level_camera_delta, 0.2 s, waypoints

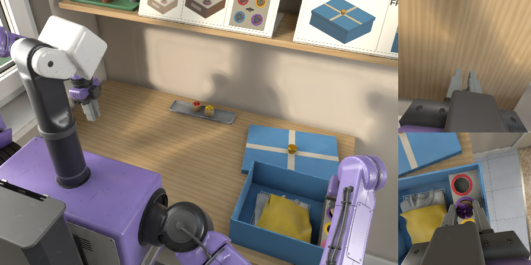R 375 734 590, 14 93 35, 93 0 -36, 34. L -351 729 964, 8 100 -3, -36 1 -93, 16. Base. Camera 841, 1 64 77, 100 -1 0

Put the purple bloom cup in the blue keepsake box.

R500500500500500500494 L500500500500501500500 B500500500
